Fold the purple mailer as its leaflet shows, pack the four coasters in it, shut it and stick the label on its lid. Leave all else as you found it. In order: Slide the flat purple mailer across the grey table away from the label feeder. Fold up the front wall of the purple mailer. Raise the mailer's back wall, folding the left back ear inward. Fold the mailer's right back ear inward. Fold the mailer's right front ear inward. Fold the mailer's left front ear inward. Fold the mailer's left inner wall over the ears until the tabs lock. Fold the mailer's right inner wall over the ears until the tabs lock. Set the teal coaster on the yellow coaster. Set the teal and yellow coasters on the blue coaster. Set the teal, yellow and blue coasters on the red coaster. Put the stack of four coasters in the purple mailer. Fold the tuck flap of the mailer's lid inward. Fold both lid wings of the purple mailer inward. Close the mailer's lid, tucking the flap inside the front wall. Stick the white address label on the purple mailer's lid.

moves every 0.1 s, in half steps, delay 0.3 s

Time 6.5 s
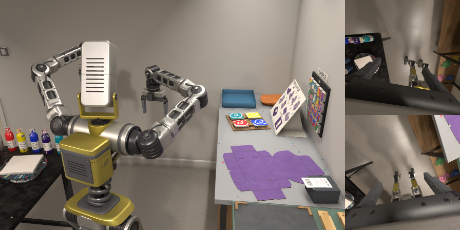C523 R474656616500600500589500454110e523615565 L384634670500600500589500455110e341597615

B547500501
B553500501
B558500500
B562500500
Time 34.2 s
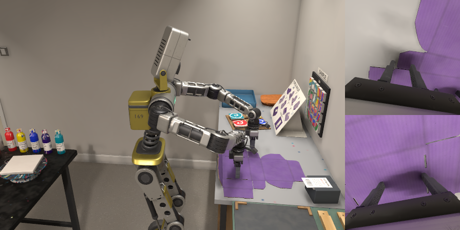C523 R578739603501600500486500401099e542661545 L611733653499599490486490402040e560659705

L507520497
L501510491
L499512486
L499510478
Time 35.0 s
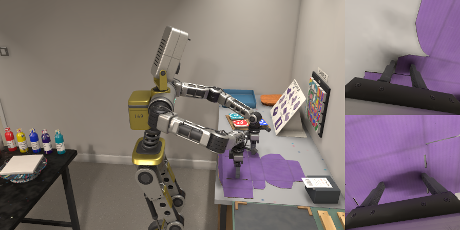C523 R578739603501600500486500401099e542661545 L612738651499600492486492401041e560662699

L500470481
L498464476
L496460467
L495462457
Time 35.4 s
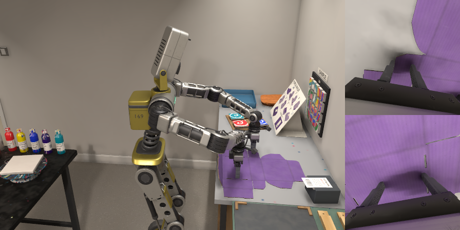C523 R578739603501600500486500401099e542661545 L612735650499600491486491401041e561661700

L494466455e506478482
L497470470492502502500
L501480498489502503500
L507508527489500503500
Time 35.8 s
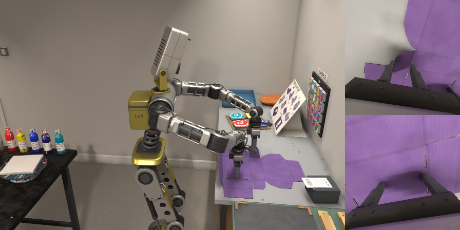C523 R578739602501600500486500401099e542661545 L611725644499600491486491401041e562656698

L508538537490500501518
L505560526
L504562509497500501522
L502546489
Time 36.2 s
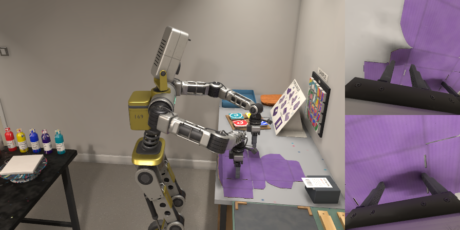C523 R578739602501600500486500401099e542661545 L611726648498599484485484402042e561657704

L501524479
L499500478503500499500
L501484479504500500500
L501474479507500500500
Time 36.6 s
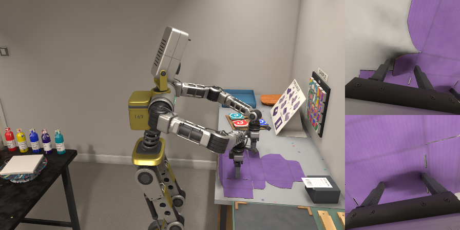C523 R578739602501600500486500401099e542661545 L611736647497598483485482403064e560663702

L500472477508500498488
L498476476510500499500e506474474
L498484476512500500480
L500490481513500498500
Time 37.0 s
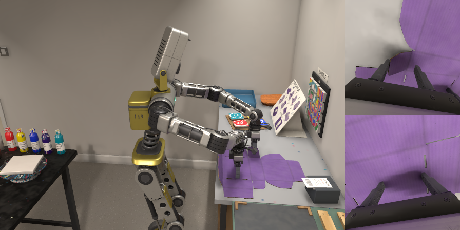C523 R578739602501600500486500401099e542661545 L611730643499599488485488402056e561659698

L499494486513500498484
L503496490510500499500
L504500493
L505502496503500499500
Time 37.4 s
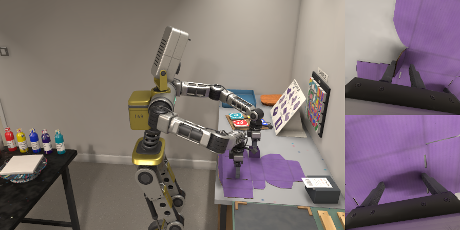C523 R578739602501600500486500401099e542661545 L610727639500600497485497401020e562656691

L503504499
hold
L503504499499500502489
hold
